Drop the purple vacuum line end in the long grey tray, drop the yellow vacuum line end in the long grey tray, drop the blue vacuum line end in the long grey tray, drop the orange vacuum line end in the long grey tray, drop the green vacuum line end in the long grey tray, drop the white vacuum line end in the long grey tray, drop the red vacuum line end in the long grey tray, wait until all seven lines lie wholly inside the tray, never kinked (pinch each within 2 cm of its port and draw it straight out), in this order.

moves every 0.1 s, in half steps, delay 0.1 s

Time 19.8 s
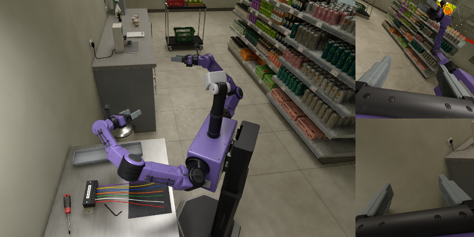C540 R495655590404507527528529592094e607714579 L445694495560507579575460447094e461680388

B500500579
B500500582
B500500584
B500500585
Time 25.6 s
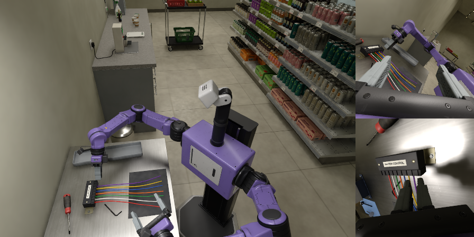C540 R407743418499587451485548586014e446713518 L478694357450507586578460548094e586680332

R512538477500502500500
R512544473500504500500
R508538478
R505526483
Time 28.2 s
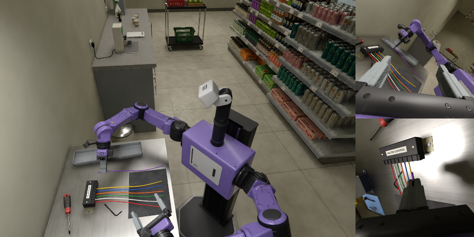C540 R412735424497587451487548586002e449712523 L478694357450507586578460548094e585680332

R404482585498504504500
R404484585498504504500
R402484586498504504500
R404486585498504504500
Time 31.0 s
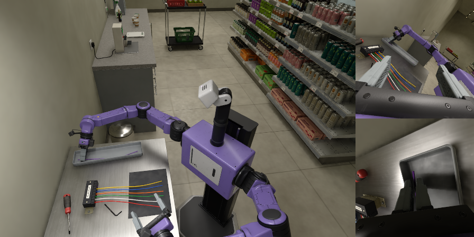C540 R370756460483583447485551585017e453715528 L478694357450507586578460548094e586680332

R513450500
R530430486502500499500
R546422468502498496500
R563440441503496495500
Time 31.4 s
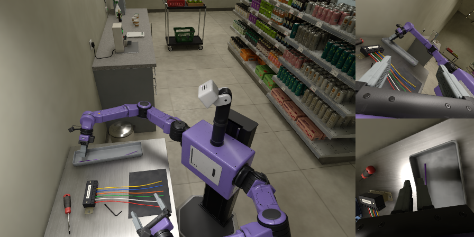C540 R373746458484583447485551585013e454715529 L478694357450507586578460548094e585680332

R576468419504496492500
R583488405504496492500
R585494404504496492500
R585494404502496490500
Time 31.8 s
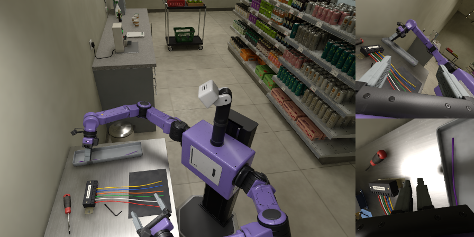C540 R387740444488585449486549586013e453714528 L478694357450507586578460548094e585680332

R585496404502496490500
R585498404502496490500e474496464
R580502405504494492500e471500457 Le503504500
R567524408502496493500
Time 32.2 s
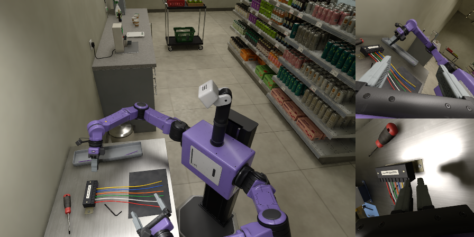C540 R402740426494587451487548587013e449712523 L478694357450507586578460548094e586681332

R548546416501496494500
R526558436
R511554456
R500542474
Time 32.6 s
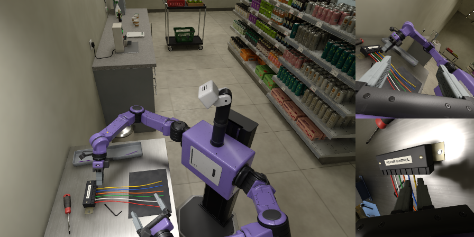C540 R410748412498588452486548587013e444713515 L478694357450507586578460548094e586681332

R499528486
R499514493
R500506497
hold
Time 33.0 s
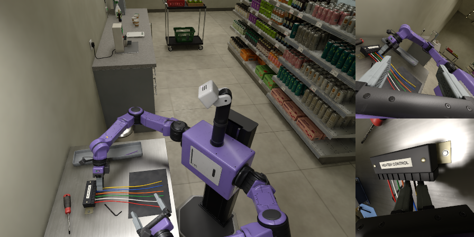C540 R410752409498587451486548587013e443714513 L478694357450507586578460548094e586681332

hold
hold
R500500500500500500486
hold
hold
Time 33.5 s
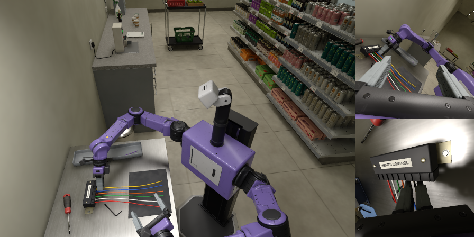C540 R410753409498587451486548587003e443714513 L478694357450507586578460548094e586681332

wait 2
R508498501
R517498502
R525498503
R532498505
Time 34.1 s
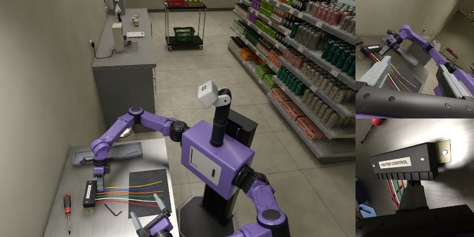C540 R411753409497587451486548587002e443714514 L477695357450507586578460548094e586681332

R536494507
R533484509
R524456517
R511426527
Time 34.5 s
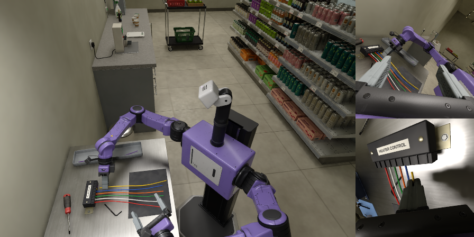C540 R417751411497587451486548587002e444714516 L478694357450507586578460548094e586681332

R488408546
R464412564501500502500
R437436581
R418462589501500502500
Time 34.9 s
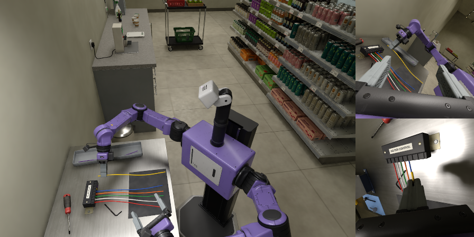C540 R414735420497587451486548587002e447712520 L478694357450507586578460548094e586681332

R407480592501500502500
R406486594
R406486594501500504500
R406486594
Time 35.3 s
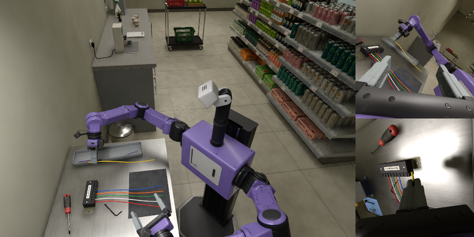C540 R398731436497587451485548587002e449712524 L478694357450507586578460548094e586681332

R406486594501500504500
R405492592
R408512587502500506500
R416540575502500509500
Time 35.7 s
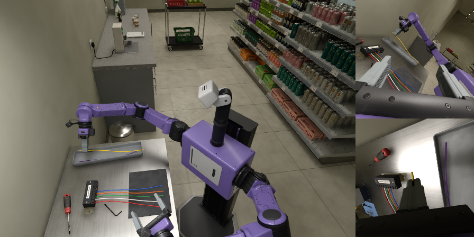C540 R380729454495587451484548586002e449711523 L478694357450507586578460548094e586681332

R439578549499500511500
R463606524499500511500
R482612507497500512500
R492600499499502511500
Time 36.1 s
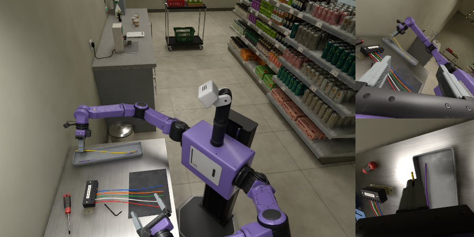C540 R370743462490587451481547586002e449713524 L478694357450507586578460548094e586681332

R496574498
R499550498
R499526498500500503500
hold
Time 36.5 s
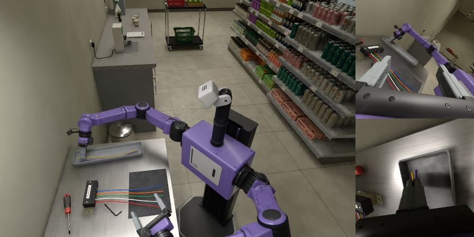C540 R369756462486586450480547586002e451715527 L478694357450507586578460548094e586681332

hold
hold
R503494500500500500514
R503484500500500500511
R507464502
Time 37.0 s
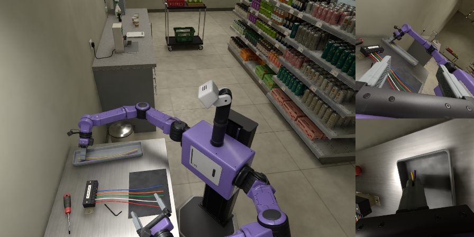C540 R369756462486586450479546586011e452715527 L478694357450507586578460548094e586681332

R513444500
R532428482500500497500
R550424457499500496500
R568446428501500494500
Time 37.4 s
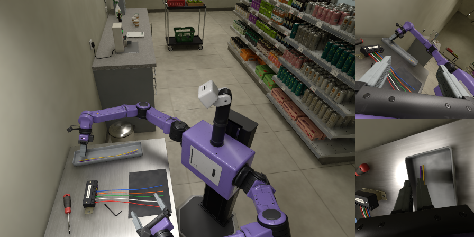C540 R372748461486586450479547586013e452715528 L478694357450507586578460548094e586681332

R578472409501500492500
R582490398501500492500
R583496395501500492500
R583496395501500492500
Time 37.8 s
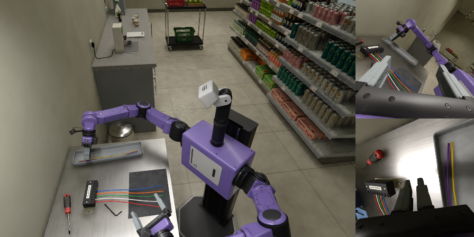C540 R385740446489586451482547586013e452714527 L478694357450507586578460548094e586681332

R583494395500500490500
R584496397500500490500
R581500396500500490500
R568520399501500492500
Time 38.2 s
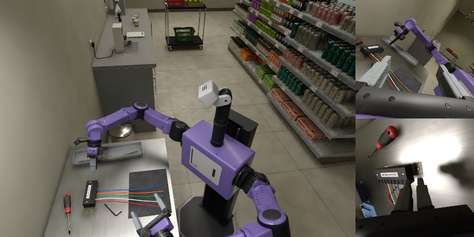C540 R400740427494587451485547587013e448712522 L478694357450507586578460548094e586681332

R553542406
R531558429e479510461
R512558452
R502546473499500498500
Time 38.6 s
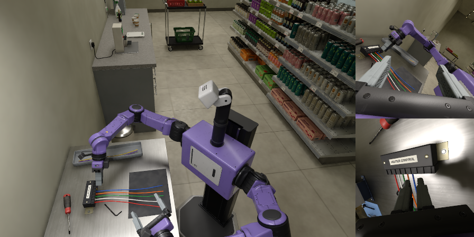C540 R411746410497588452486547587013e443711513 L478694357450507586578460548094e586681332

R497530484
R499516493
hold
hold
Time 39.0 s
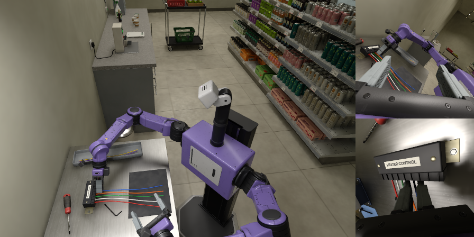C540 R411752406498588452487547587013e442712510 L478694357450507586578460548094e586681332

R500500500
hold
R500500500500500500486
R500500500
hold
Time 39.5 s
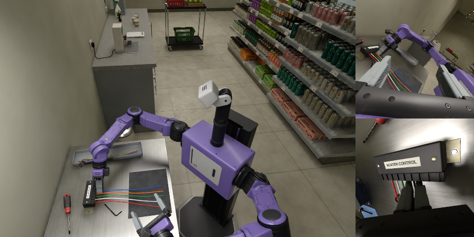C540 R411753406498588452487548587003e442712510 L478694357450507586578460548094e586681332

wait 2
R508500501
R514500502
R524500504
R532500505
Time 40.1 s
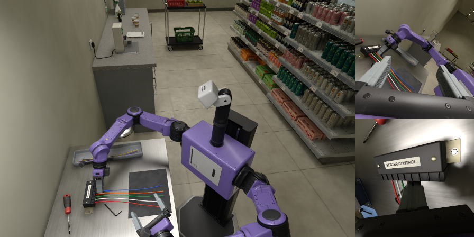C540 R411753406497587451487548587002e442712511 L477695357450507586578460548094e586681332

R542498507
R540490509
R527464514
R513436523
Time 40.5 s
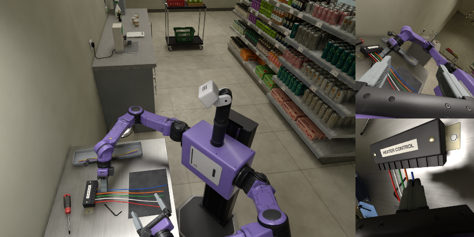C540 R417752407497587452487548587002e443713513 L478694357450507586578460548094e586681332

R493414539
R478408556501498502500
R454428573
R434454584503498503500
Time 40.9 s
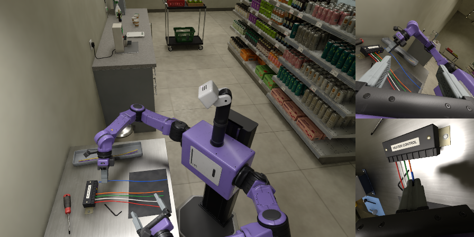C540 R417739413497587452486548587002e445710517 L478694357450507586578460548094e586681332

R419476591504498502500
R413484593504498502500
R414488594504498502500
R414488594504498505500
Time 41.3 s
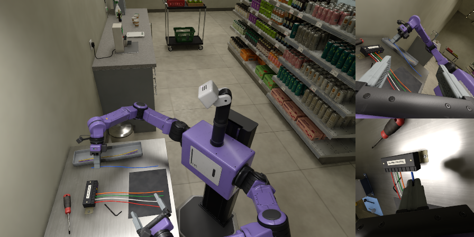C540 R403732429497588453484546587002e448711522 L478694357450507586578460548094e586681332

R414488594504498505500
R411488594504498505500
R413490593504498505500
R413496590504498505500
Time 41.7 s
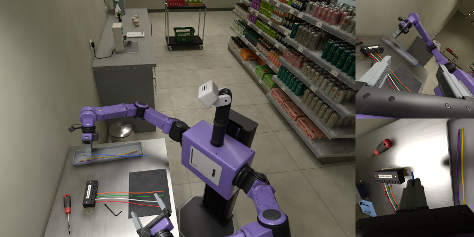C540 R388729446496589454482544588002e449711523 L478694357450507586578460548094e586681332

R420520582502498506500
R430552569502498509500
R448586544502500512500
R469608519500500513500
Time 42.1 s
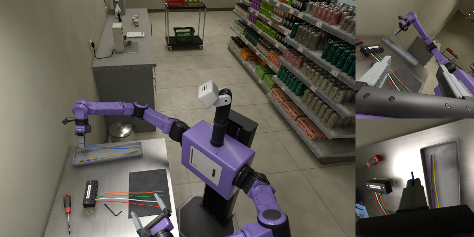C540 R373732461494589455479543588002e448710522 L478694357450507586578460548094e586681332

R485608504499500511500
R493594498498500510500
R496568498
R499544498498502504500
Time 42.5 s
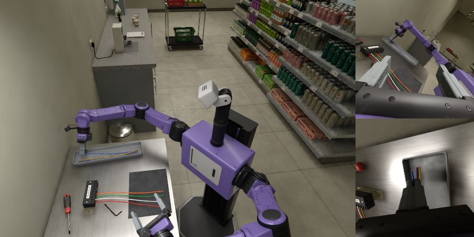C540 R369751464488588455476542588002e450714525 L478694357450507586578460548094e586681332

R499522498
hold
hold
hold
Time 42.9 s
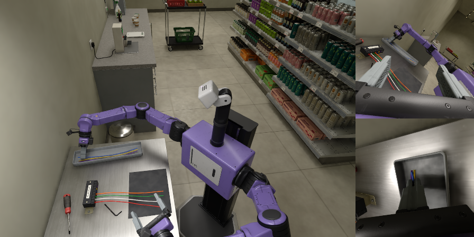C540 R369757464486588454476542588002e451715526 L478694357450507586578460548094e586681332

R500496500500500500514
R503488500500500500511
R506468501
R513450500
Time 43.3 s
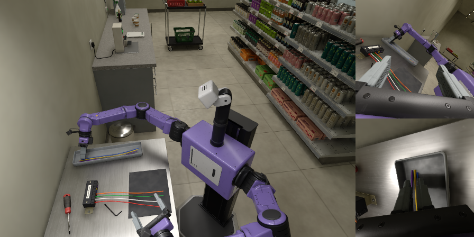C540 R369755464486588454476542588013e451715526 L478694357450507586578460548094e586681332

R526430487
R542424469500500497500
R556440439501500494500
R568468415498502491500
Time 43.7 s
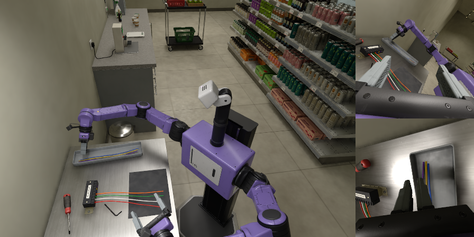C540 R374743460486588454477542588013e452714527 L478694358450507586578460548094e586681332

R574488400498502491500
R575494399498502491500
R575496399498502491500
R575496399498502491500
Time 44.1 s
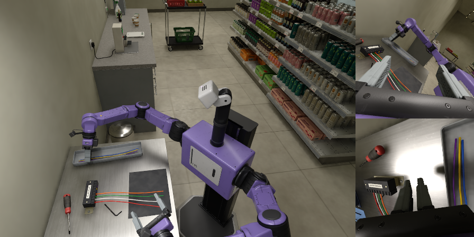C540 R387740442490588454480544588013e451713526 L478694357450507586578460548094e586681332

R575496399498502491500e479494471
R575496399498502491500e476494463
R574498397495502491500e476496460
R571504400497500493500
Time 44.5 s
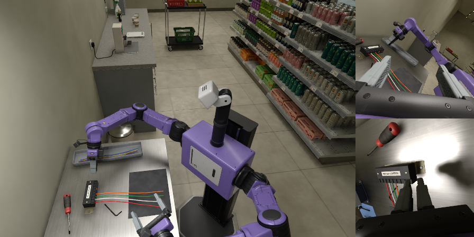C540 R401740424494588453484546588013e447712520 L478694357450507586578460548094e586681332

R557524405497500493500
R542546415
R520558435
R507556458
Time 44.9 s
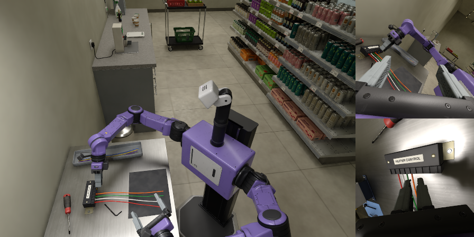C540 R411745407497588452486547587013e442711511 L478694357450507586578460548094e586681332

R498542476
R499528486
R499514493
hold
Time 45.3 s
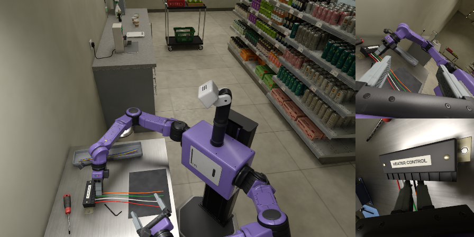C540 R411752402498587452486548587013e441712507 L478694357450507586578460548094e586681332

hold
hold
hold
R500500500500500500486
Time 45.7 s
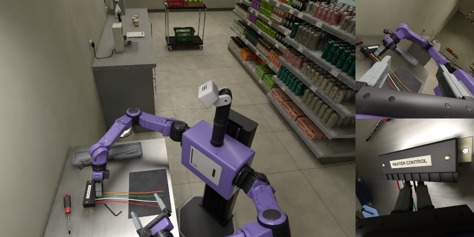C540 R411753402498587451486548587013e441712507 L478694357450507586578460548094e586681332

hold
hold
hold
hold
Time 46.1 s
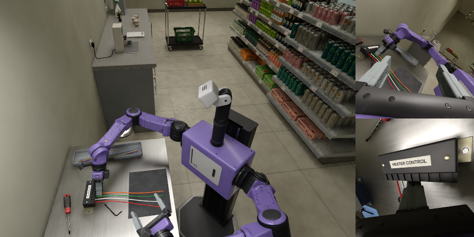C540 R411753402498587451486548587002e441712507 L478694357450507586578460548094e586681332

R508500501
R515500503
R525500503
R532498505
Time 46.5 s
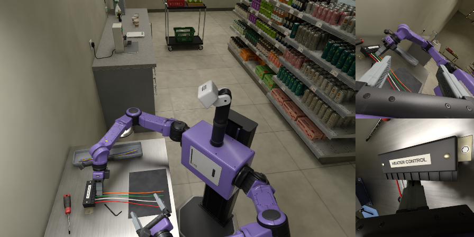C540 R412753402497587451486548587002e441712508 L477695357450507586578460548094e586681332

R536496507
R532488508
R523460515
R513428526
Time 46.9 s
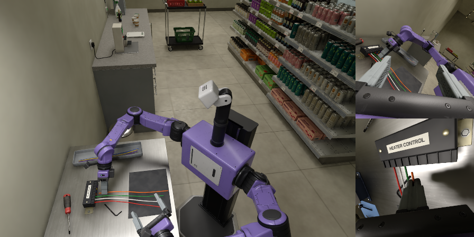C540 R418751403497587451486548587002e442712510 L478694357450507586578460548094e586681332

R494410546503500500500
R472412564506498501500
R447434581510498502500
R429458593512496503500
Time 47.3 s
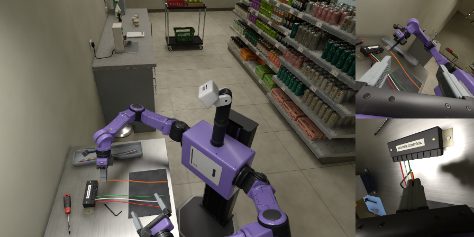C540 R416736412497588453485546587002e444709514 L478694357450507586578460548094e586681332

R416476600514496504500
R413484603515496506500
R413486603515496506500
R413488603515496506500
